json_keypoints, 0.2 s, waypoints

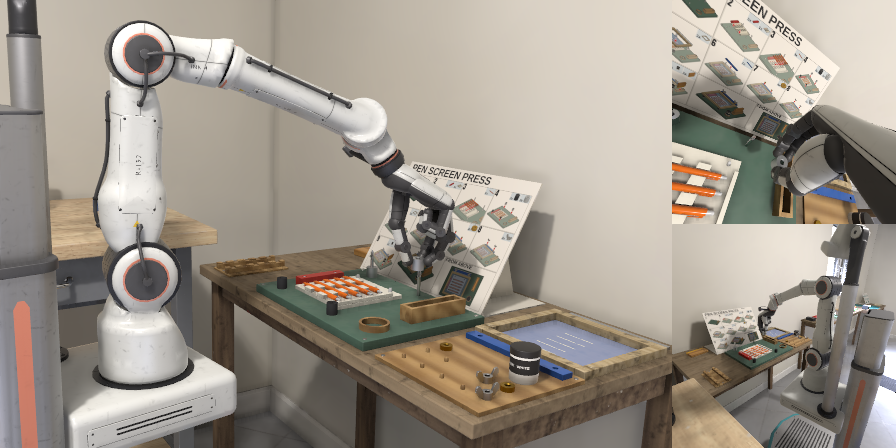R 572 -159 115, -1 -1 -100, 93 -38 -1, 16, tips 21 46 177, 34 81 178, 9 85 178, -15 61 80, -31 59 72. Base. Camera -464 -1100 455, 64 74 -20, 76 -65 3
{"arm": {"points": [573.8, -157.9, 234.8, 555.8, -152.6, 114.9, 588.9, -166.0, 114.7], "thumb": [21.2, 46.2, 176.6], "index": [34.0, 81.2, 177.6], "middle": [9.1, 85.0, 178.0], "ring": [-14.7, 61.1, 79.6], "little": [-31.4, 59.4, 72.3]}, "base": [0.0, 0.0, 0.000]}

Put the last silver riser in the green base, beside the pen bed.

{"arm": {"points": [612.9, -126.6, 236.3, 603.0, -123.2, 116.3, 622.3, -131.0, 116.3], "thumb": [22.3, 58.0, 173.4], "index": [32.6, 76.4, 176.2], "middle": [8.8, 79.0, 175.7], "ring": [-15.0, 61.6, 79.3], "little": [-30.6, 59.9, 72.0]}}
